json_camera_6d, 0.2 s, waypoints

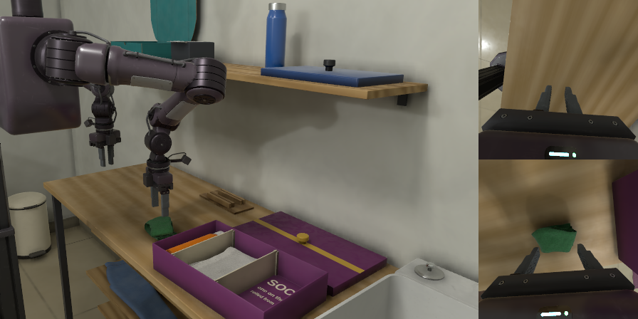R -244 147 1327, -2 96 28, 51 25 -82, 76. L -509 11 1662, -2 96 28, 59 -22 78, 26. Base. Camera 607, 2 -96 -28
{"right": {"position": [-0.244, 0.147, 1.327], "rotation": [0.862, -0.124, 0.491, 0.506, 0.253, -0.825], "gripper": 0.076}, "left": {"position": [-0.509, 0.011, 1.662], "rotation": [-0.810, -0.177, 0.559, 0.586, -0.219, 0.780], "gripper": 0.026}, "base": [0.000, 0.000, 0.000]}

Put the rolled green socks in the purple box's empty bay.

{"right": {"position": [-0.247, 0.178, 1.346], "rotation": [0.866, -0.125, 0.484, 0.500, 0.250, -0.829], "gripper": 0.110}, "left": {"position": [-0.509, 0.011, 1.662], "rotation": [-0.810, -0.176, 0.559, 0.586, -0.219, 0.780], "gripper": 0.026}, "base": [0.000, 0.000, 0.000]}
